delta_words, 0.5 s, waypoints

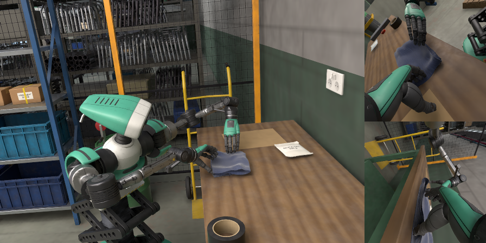R 75 616 1234, 72 69 10, 9 -24 97, 89, tips 15 -4 125, 21 100 126, 4 99 125, -13 100 121, -27 99 105. L 177 617 1424, 4 98 17, 21 -17 96, 76, tips 15 -2 125, 21 -92 125, 4 -92 125, -13 -92 121, -28 -93 108. Camera 642, -3 31 95, 100 10 0

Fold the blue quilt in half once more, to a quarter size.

R left 25 up 7 away 2 tipaway 1 open 2t509498499i500500500m500500500r500500500l500500501 L right 1 down 1 tipaway 1 tipleft 1 close 1t500500500i500500500m500501500r500500500
